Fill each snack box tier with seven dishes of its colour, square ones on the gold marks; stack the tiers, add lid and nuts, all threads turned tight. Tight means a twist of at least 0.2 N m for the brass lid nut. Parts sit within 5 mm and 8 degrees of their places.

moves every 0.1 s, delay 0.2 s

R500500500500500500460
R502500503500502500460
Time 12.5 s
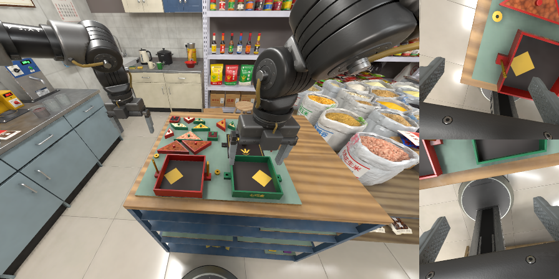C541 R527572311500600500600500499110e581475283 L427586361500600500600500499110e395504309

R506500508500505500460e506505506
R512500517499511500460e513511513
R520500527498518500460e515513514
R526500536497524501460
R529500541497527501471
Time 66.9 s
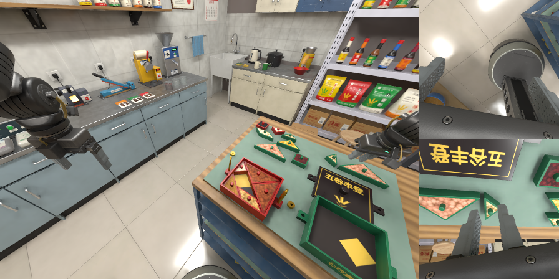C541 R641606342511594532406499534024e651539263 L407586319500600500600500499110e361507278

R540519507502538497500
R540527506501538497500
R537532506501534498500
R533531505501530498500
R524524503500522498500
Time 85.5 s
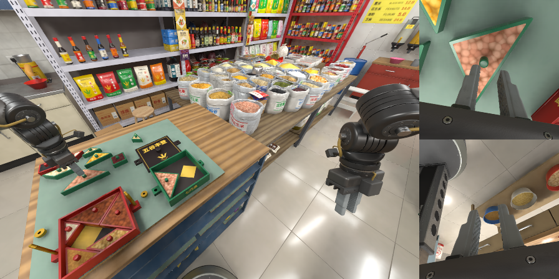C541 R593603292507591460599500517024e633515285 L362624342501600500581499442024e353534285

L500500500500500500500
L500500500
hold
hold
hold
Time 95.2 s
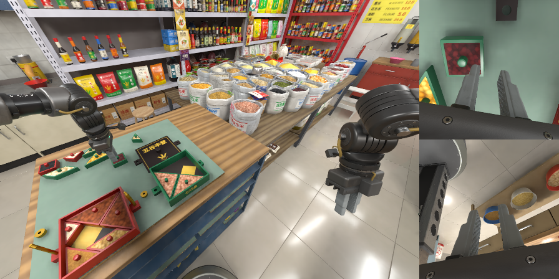C541 R593604292507591460599500517024e633516285 L389624361501600500542499409025e371533307

L451500516500508501500e509512511
L456501515500508501500e514513515
L468501512501506501500e513515514
L481502507501504500500e510512510
L492502503e507505506
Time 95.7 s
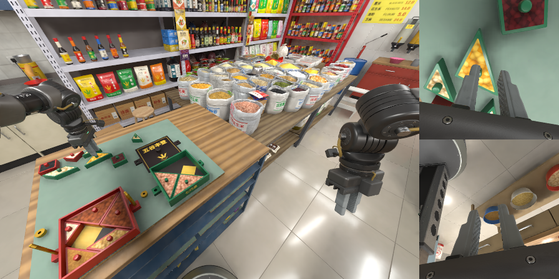C541 R593604292507591460599500517024e633516285 L360624370500600500526500403025e374538311

hold
L500500500500500501500
hold
hold
L501502500
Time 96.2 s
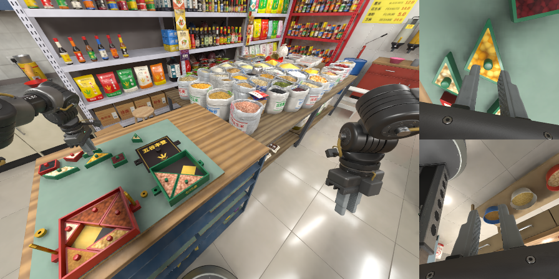C541 R593604292507591460599500517024e633516285 L357624372500600500523500403025e377541314

L501504500
L500509500
L500512501
L500514501
L500513500
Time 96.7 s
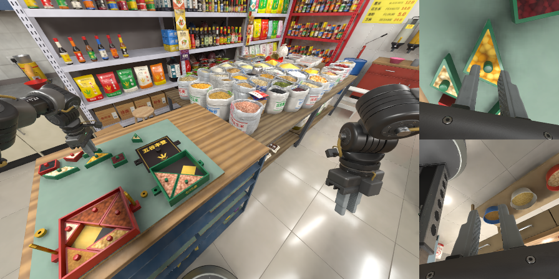C541 R593604292507591460599500517024e633516285 L357626372500600500523500403025e377543314

L500510500
L500506500e501510502
Le501506501
hold
L500500500
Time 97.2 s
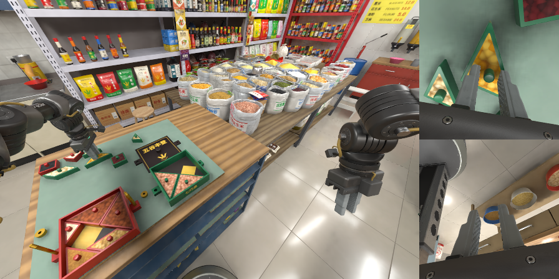C541 R593604292507591460599500517024e633516285 L357633372500600500523500403025e377548315

L500500500500500500476
hold
hold
hold
hold
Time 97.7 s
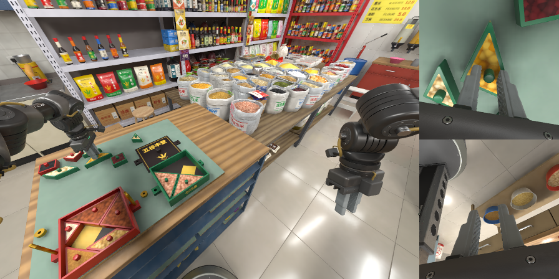C541 R593603292507591460599500517024e633516285 L357632372500600500523500403022e377548315

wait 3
L501494500
L504486499
L514474499500503500500
L526465498500506500500
L541467498500509500500
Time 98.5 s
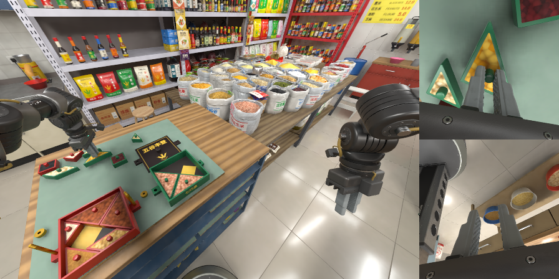C541 R593603292507591460599500517024e633516285 L357630372500600500523500403013e377546314

L552476497500512500500
L558488497499514500500
L559496497499514499500
L561500498500514499500e513490507
L561500497500513499500e518486509
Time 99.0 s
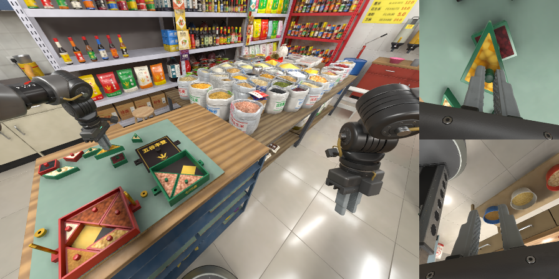C541 R593604292507591460599500517024e633516285 L382616371499600500503500400013e375534311

L560499496499513499500e522489512
L560499497500514500500e524495514
L560500498500514500500e527497515
L559501497500514499500e530496515
L560500497500513499500
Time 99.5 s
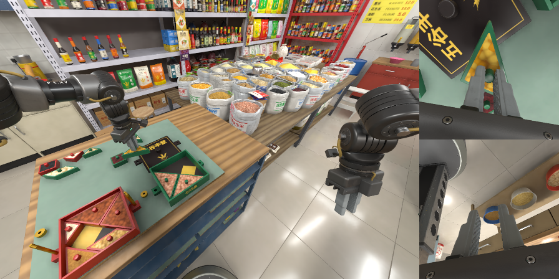C541 R592604292507591460599500517024e633516285 L415616369499600500477500403013e385530316

L560499497500513500500
L560499497500514500500
L559500497500514500500
L555500498500513499500
L549501498500511499500
